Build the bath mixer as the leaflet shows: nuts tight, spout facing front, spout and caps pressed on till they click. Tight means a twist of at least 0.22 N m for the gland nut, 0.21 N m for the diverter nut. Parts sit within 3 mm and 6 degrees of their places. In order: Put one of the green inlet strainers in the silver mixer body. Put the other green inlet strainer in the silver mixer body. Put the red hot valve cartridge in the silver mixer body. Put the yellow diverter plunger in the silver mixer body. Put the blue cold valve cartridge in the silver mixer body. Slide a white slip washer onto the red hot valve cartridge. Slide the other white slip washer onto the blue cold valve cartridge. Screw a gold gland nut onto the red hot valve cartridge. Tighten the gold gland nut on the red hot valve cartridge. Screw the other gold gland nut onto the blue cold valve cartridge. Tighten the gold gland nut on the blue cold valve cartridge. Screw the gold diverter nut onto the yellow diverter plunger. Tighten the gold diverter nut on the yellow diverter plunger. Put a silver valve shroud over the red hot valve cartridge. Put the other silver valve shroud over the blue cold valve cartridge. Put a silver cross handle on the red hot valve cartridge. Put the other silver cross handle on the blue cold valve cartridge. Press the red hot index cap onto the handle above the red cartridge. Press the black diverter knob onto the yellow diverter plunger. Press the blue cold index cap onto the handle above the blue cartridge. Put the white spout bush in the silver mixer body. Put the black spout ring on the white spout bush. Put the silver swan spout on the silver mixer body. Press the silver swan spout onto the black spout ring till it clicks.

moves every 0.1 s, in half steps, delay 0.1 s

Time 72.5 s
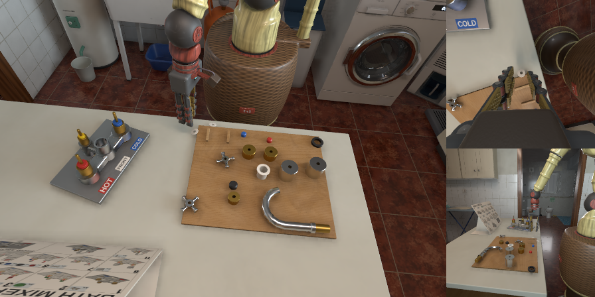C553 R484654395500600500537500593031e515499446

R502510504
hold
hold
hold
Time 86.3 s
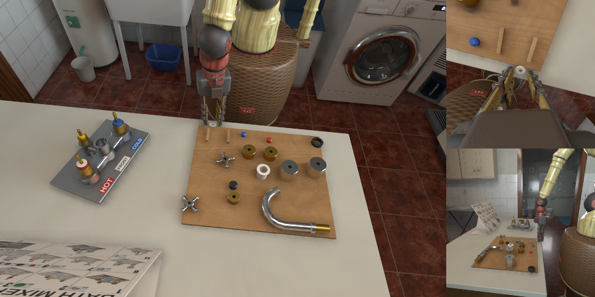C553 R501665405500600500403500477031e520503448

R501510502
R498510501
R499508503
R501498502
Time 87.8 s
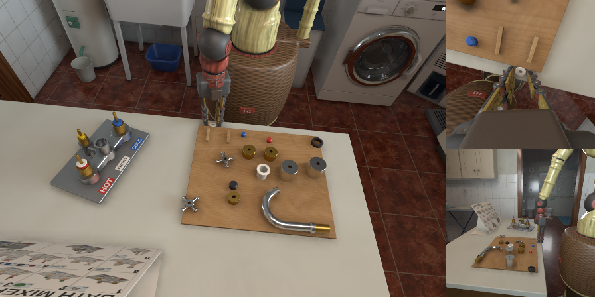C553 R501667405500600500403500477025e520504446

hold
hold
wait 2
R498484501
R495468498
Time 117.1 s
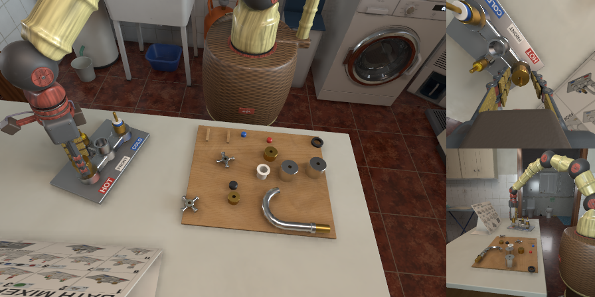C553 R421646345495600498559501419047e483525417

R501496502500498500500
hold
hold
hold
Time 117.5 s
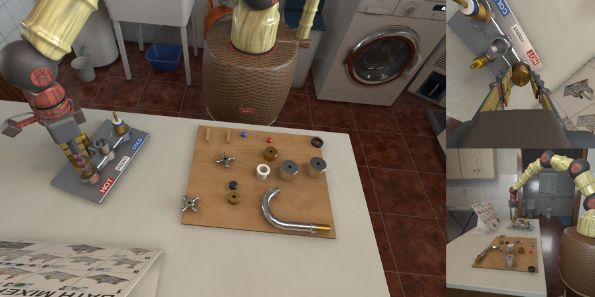C553 R421645345496600498562501421039e482525417

hold
hold
hold
R503496501497542499500
R503496501495586498500
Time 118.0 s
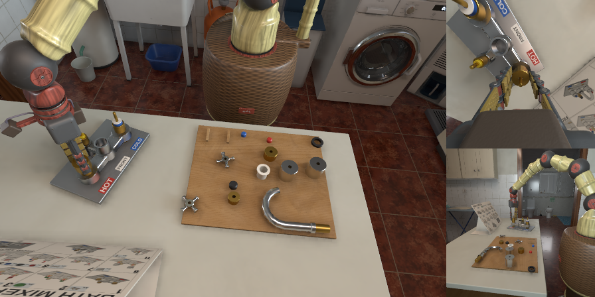C553 R421645345496600498562501421038e482525417

R501496502495602498500
R501496502494604497500
R502496504494604497500
R502496504492604498500
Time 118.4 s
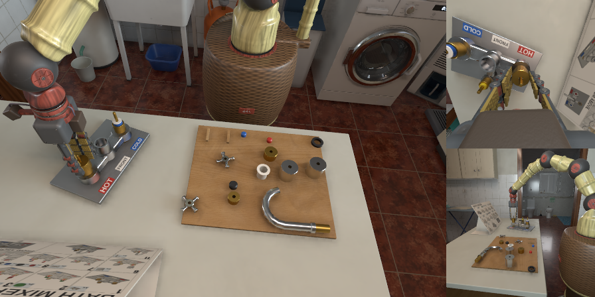C553 R421646345495600499496499400038e482525417

R502496504492604498500
R502496504493604499500
R503496505493604499500
R503496505491604500500
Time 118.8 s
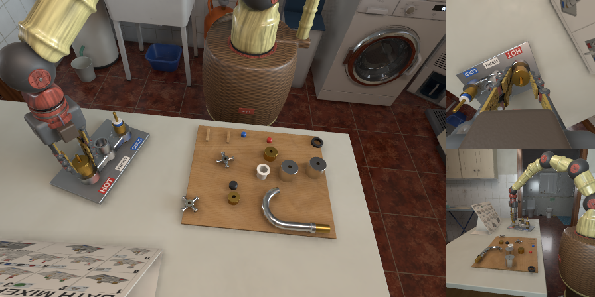C553 R421646345496600499427497432039e482525416

R503496505491604500500
R503496505494604501500
R503496505496604500500
R504496507496604500500
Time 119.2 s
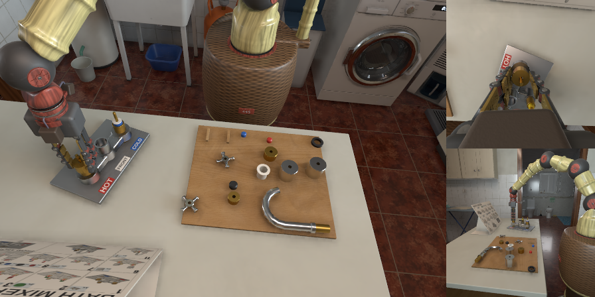C553 R420646345496600498400496503039e482525417

R506496506496604500500
R506496506495604498500
R506494506495604496500
R506496506495604496500
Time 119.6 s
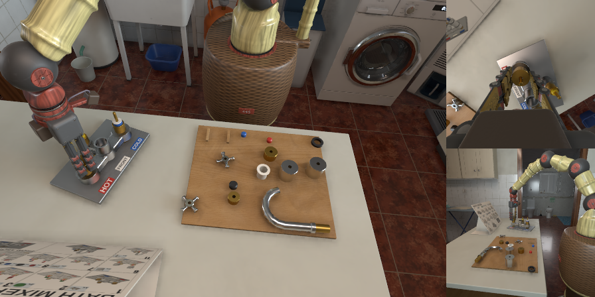C553 R420646345495600498431498573038e483525417

R506496503495602496500
R506496503494602497500
R506496503494604497500
R506494503492604498500
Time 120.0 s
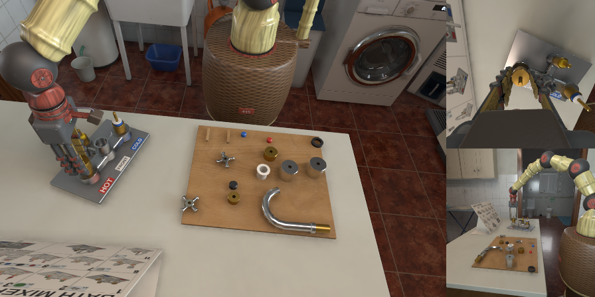C553 R420646345495600499492501600038e483525417

R506494503492604498500
R505494502492604498500
R505494502490604499500
R505494502491604500500
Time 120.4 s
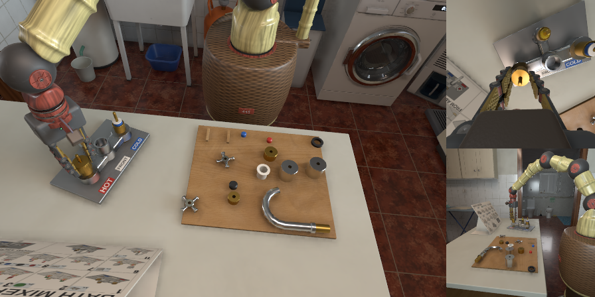C553 R420646345496600500572503570039e482525416

R505494502491604500500
R504494503493604499500
R504494503494604501500
R504494503496596500510
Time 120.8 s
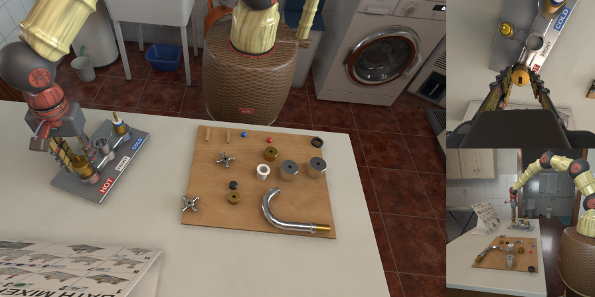C553 R420646345496600498600504499039e482525417

R504492503496560500508
R504492503498522501500
hold
R503494501
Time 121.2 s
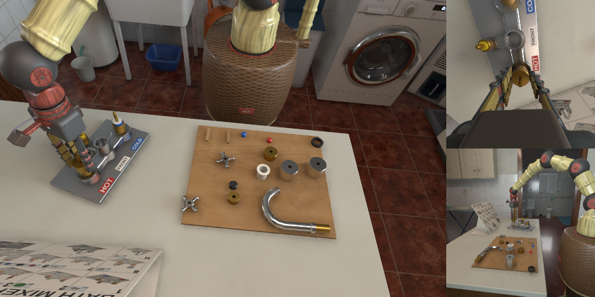C553 R420646345496600498589503454040e482525417

hold
R501498502500492500500
R501496502501456502500
R504496503504418503500
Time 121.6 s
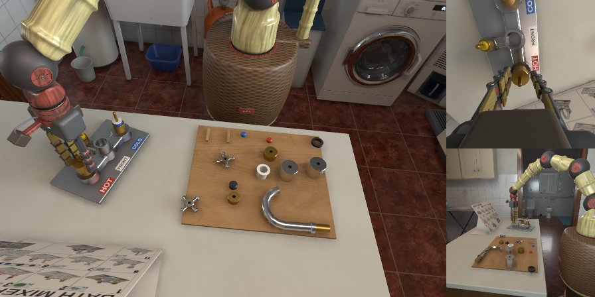C553 R421646345496600498590503456047e482525417

R504496503504400503500
R503496501504396503500
R501496502505396502500
R501496502505396502500
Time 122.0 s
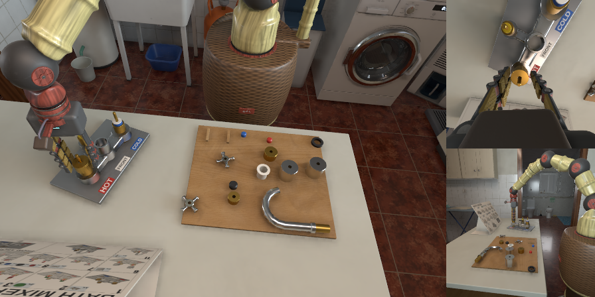C553 R421646345495600497597505523047e483525417

R501496502504396503500
R502496504504396503500
R502496504504396503500
R504496503504398503500
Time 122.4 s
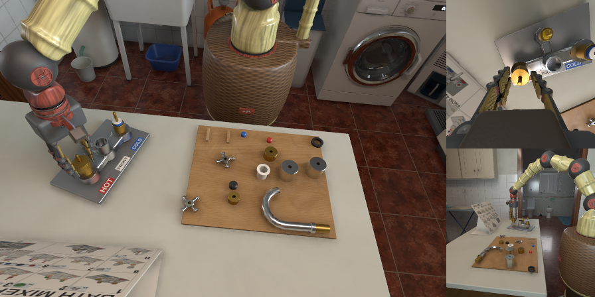C553 R420646345496600497553504585047e482525417

R503496501506398503500
R501496502506396503500
R501496502504396503500
R502496504504396503500
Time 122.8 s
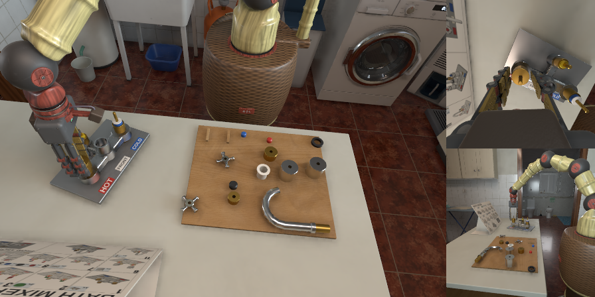C553 R420646345495600498478501597047e482525417

R504496503505396502500
R504496503505396502500
R503496501504398503500
R501496502504398503500
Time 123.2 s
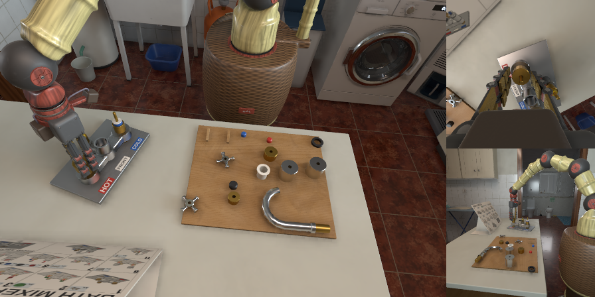C553 R421646345496600498415498553047e482525417

R502496504504396503500
R502496504504396503500
R501496502505396504500
R503496501505396504500
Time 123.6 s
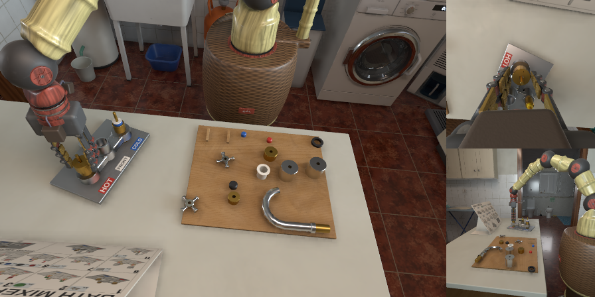C553 R421646345496600497402495478047e482524417

R503496501505396502500
R504496503505398502500
R502496504504398503500
R501496502504396503500
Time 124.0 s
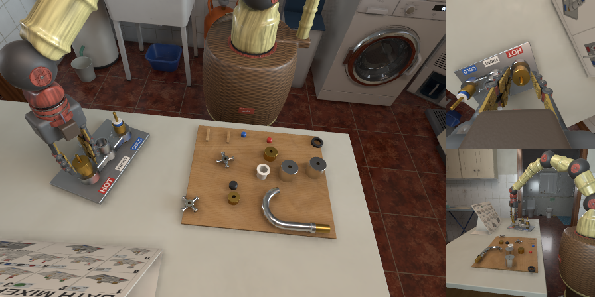C553 R421646345496600498446496416047e482525417

R501496502504396503500
R503496501504396503500
R504496503504396503500
R504496503504404503500
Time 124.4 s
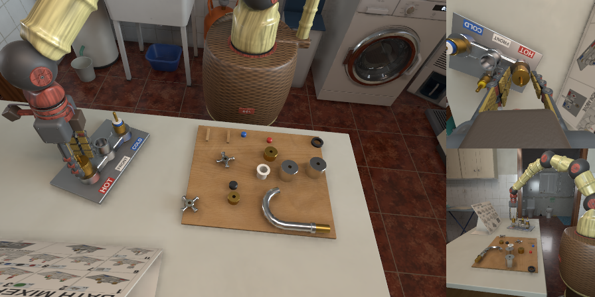C553 R420646345496600498521498402047e482525417

R502496504504440503500
R501496502501478502500
hold
R504496503500502500485
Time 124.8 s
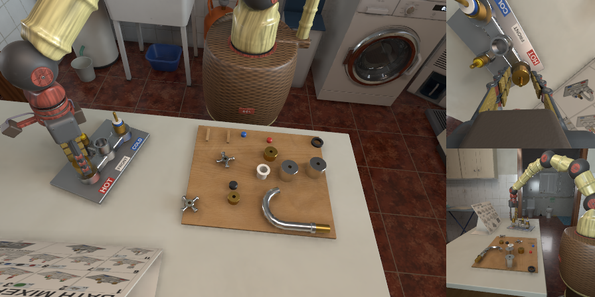C553 R420646345495600498563501422047e482524417

hold
hold
R501496502
hold
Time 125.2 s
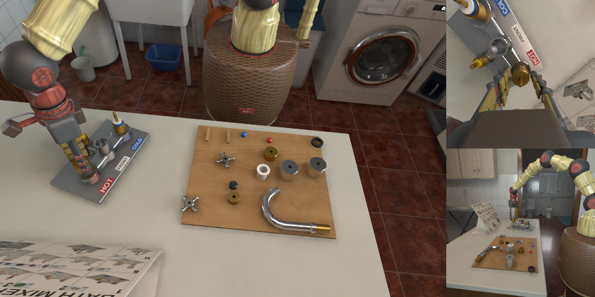C553 R421646345495600498562501422047e482524417

hold
hold
hold
R503496501500500500491
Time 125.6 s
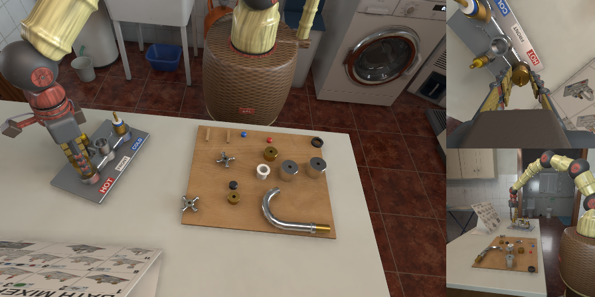C553 R421646345495600498562501422039e482525417

hold
hold
hold
R501496502497542499500
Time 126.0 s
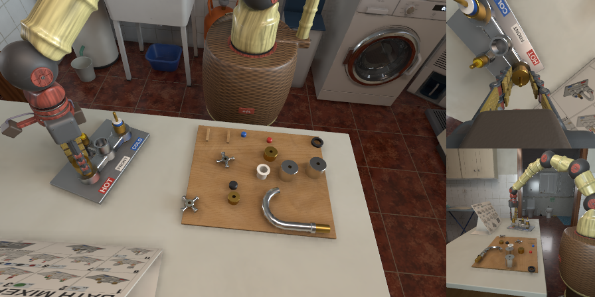C553 R421646345495600498562501422038e482525417

R501496502495586498500
R502496504494602497500
R502496504492604498500
R502496504492604498500
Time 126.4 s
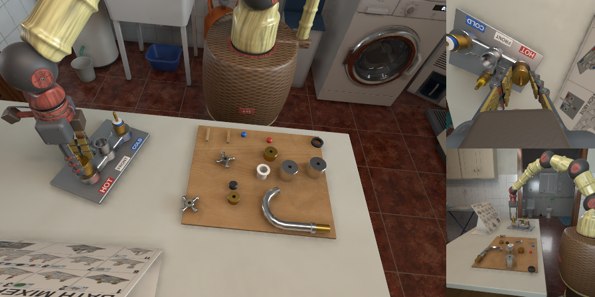C553 R421646345495600499507500400038e482525416

R502496504492604498500
R502494504492604498500
R502494504491604500500
R503494505491604500500
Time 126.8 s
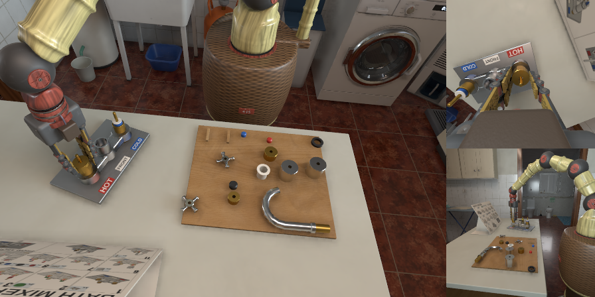C553 R420646345496600499435497424038e482525416

R503494505491604500500
R503496505494604501500
R503496505496604500500
R505496504496604500500
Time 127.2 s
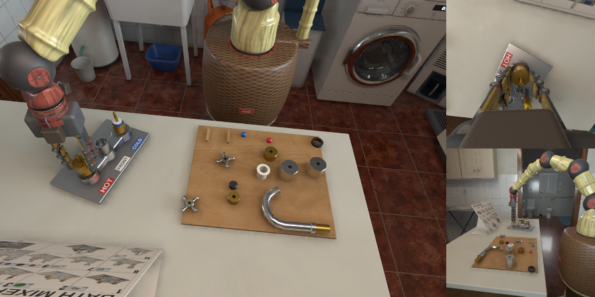C553 R420646345496600498400496492038e482525417

R505496504496604500500
R505494504495604498500
R505494504495604498500
R505496504495604498500
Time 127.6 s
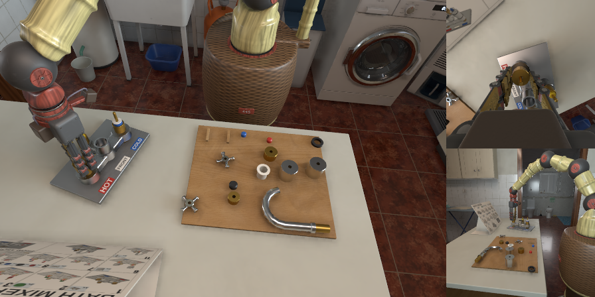C553 R420646345495600498418497557038e482525417

R505496504494604497500
R505496504494604497500
R505496504494604497500
R506496503493604495500
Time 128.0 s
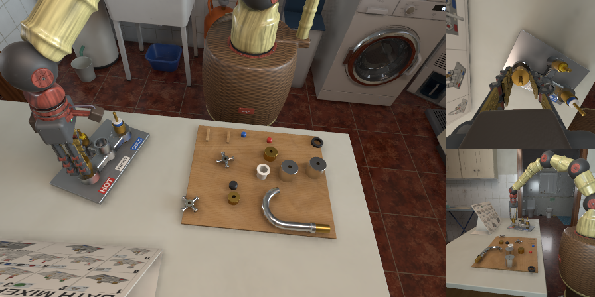C553 R420646345494600499492501600038e483525417

R506496503491604496500
R506496503492604498500
R505496502492604498500
R505496502493604499500
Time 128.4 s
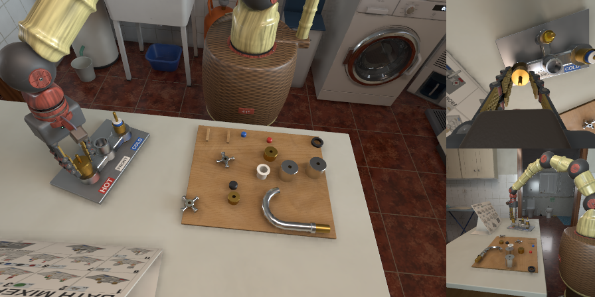C553 R420646345496600499564503577038e482525417

R505494502491604500500
R505494502491604500500
R504494503493604499500
R504494503494604501500
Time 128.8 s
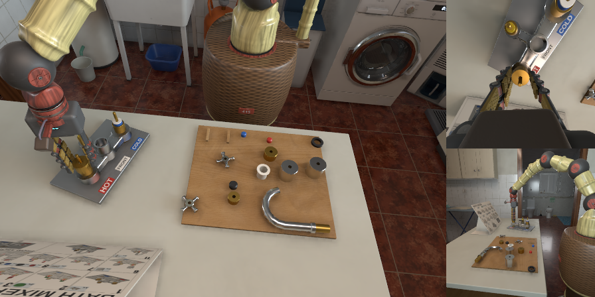C553 R420646345496600498600504509038e482525417

R504494503496596500510
R503494501496560500509
R503494501498522501500
hold
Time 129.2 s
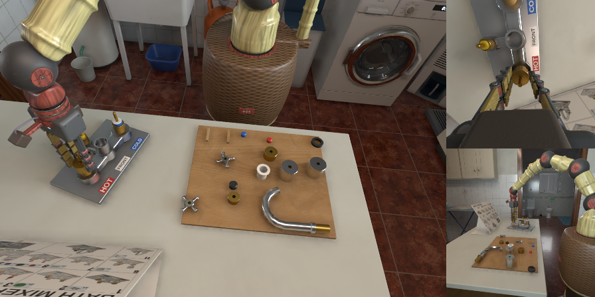C553 R420646345495600498589503455038e482525417

hold
hold
R502498504500492500500
R502496504502458499500
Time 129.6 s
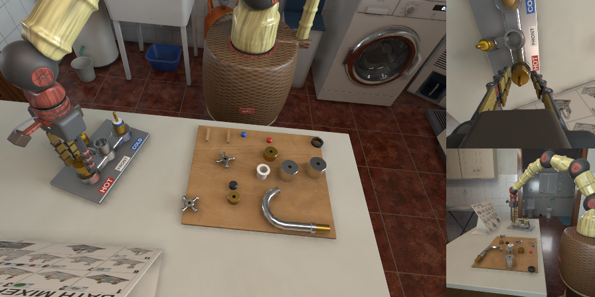C553 R421645345495600498589503455047e483525417

R504496503503422501500
R503496501504404503500
R504496503504402503500
R501496502504402503500
